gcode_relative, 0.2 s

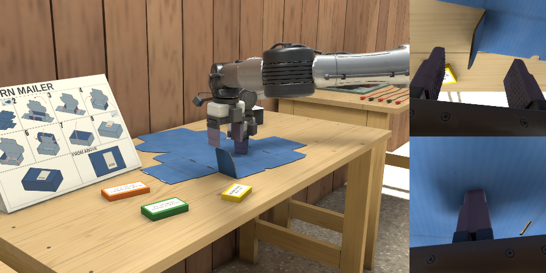R 603 112 15, 0 0 -100, 0 -100 0, 0. L 547 313 108, 0 0 -100, -32 -95 0, 72. Camera -55 1379 451, 51 -82 -26, -85 -53 0

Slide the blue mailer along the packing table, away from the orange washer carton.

T1 G91 G1 X-0.7 Y-0.1 Z3.9
T2 G91 G1 X-0.6 Y-1.5 Z-5.1
